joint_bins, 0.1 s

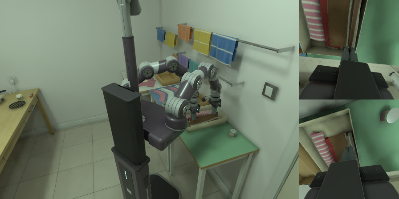R joints -1 55 18 68 -4 35 37, 564 -190 119, 6 -4 -100, -55 -84 0, 2. L joints -39 49 21 82 0 25 7, 412 -98 108, 5 -4 -100, -54 -84 0, 7. Torso joints 785. Base. Camera -575 -631 927, 61 61 -50, 68 -73 -6

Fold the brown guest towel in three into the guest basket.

127 131 127 125 128 129 129 8 130 129 129 127 128 127 126 13 128 128 128 128
